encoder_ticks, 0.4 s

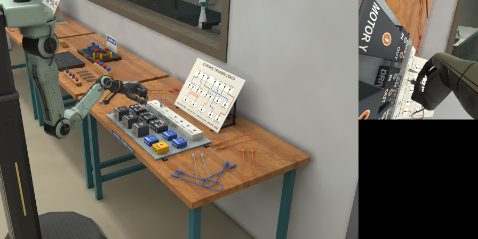R joints -24 -1 117 -32 -57 -40, 625 95 118, 61 -62 -50, 71 70 0, 0, tips 23 43 129, 25 66 131, 8 55 75, -14 52 67. Torso joints 575. Base. Camera -372 -1848 1078, 47 76 -44, 85 -52 1
1775,2039,3379,1689,1401,1590,0,23,43,129,25,66,131,8,55,75,-14,52,67,575,0,0,2048

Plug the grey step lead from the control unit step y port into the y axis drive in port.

1755,2005,3326,1567,1508,1687,1,24,50,125,26,59,127,8,55,75,-14,52,68,575,0,0,2048
